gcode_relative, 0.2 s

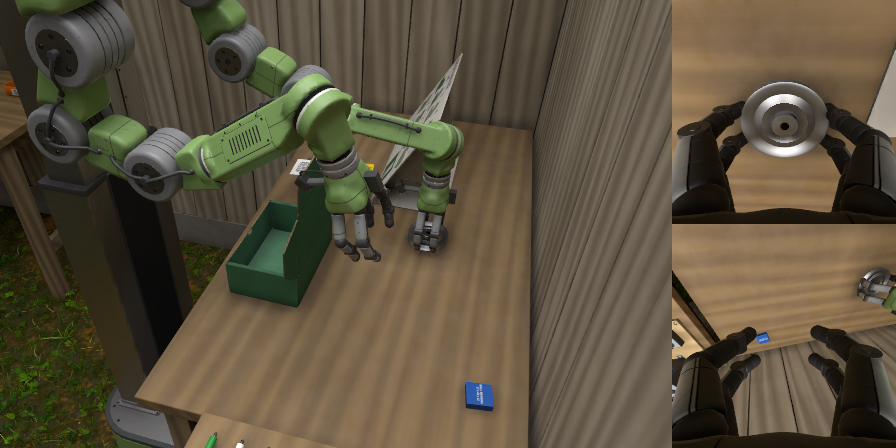R 530 -180 1055, 32 14 -94, 7 98 17, 60, tips 18 -38 147, 18 38 147, -18 38 147, -18 -38 147. L 597 182 794, 0 0 -100, 2 100 0, 81, tips 18 50 147, 18 -47 146, -18 -45 146, -18 47 146. Base. Camera 669 -886 1640, -22 76 -61, 96 28 0

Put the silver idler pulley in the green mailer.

T1 G91 G1 X0.0 Y0.0 Z0.0 A0.0 B0.0 C0.0 S60.0
T2 G91 G1 X0.0 Y0.0 Z0.0 A0.0 B0.0 C0.0 S65.8
T2 M100 (thumb) 0.0 -1.9 -0.2
T2 M100 (index) 0.0 2.3 -0.9
T2 M100 (middle) 0.0 2.3 -0.9
T2 M100 (ring) 0.0 -2.1 -0.9
